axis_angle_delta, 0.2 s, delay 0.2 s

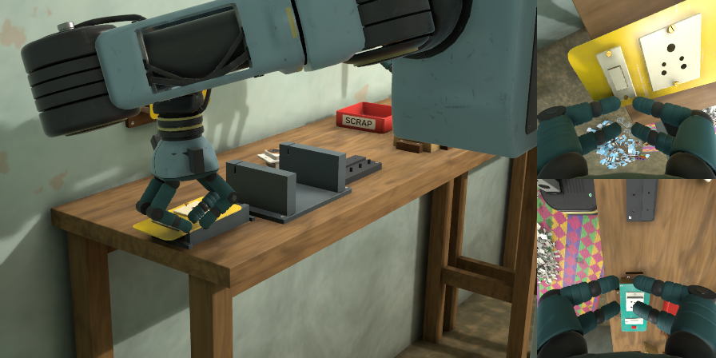R 394 -432 144, 0 0 -100, 100 0 0, 14, tips 19 -15 109, 19 15 109, -19 15 109, -19 -15 110. L 400 156 28, -10 1 -99, -37 -93 3, 12, tips 19 14 109, 19 -14 109, -19 -14 109, -19 14 109. Base. Camera -313 898 434, 59 -75 -31, -79 -62 0

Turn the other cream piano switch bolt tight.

right rotation: -0.29 -0.96 0.02 0.1; gripper: 1.3; thumb: 0.0 0.0 0.0; index: 0.0 0.0 0.0; middle: 0.0 0.0 0.0; ring: 0.0 0.0 0.0
left position: -0.1 -0.2 0.4; rotation: -0.11 0.06 0.99 5.4; gripper: 1.3; thumb: 0.0 0.1 0.1; index: 0.0 -0.1 0.1; middle: 0.0 0.0 0.0; ring: 0.0 0.0 0.0
base: 0.0 0.0 0.0
